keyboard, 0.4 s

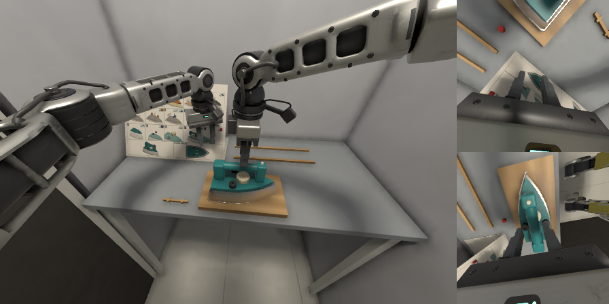R 42 263 319, -2 100 0, -6 0 -100, 40. L -78 308 460, 0 100 0, -92 0 -38, 33. Base. Camera 417, 0 61 79, 100 0 0

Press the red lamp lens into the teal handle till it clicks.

R> d57 r31 w9 q25 L> d66 f28 s16 q2
